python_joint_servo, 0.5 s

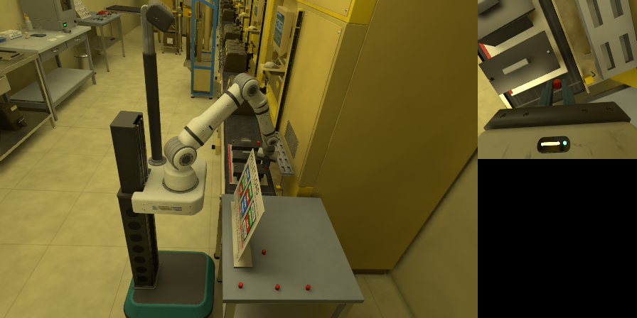R joints -32 45 107 21 21 121, 511 318 110, 6 19 -98, 95 -31 0, 16. Torso joints 611. Base. Camera 209 -997 1048, 9 82 -56, 99 -3 10
arm.servo_j([-0.563, 0.785, 1.864, 0.370, 0.362, 2.109])
arm.gripper.move(0.016)
torso.move(0.611)
base.move(0.000, 0.000, 0.000)

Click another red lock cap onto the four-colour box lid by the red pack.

arm.servo_j([-0.784, 0.809, 1.757, 0.271, 0.421, 2.334])
arm.gripper.move(0.008)
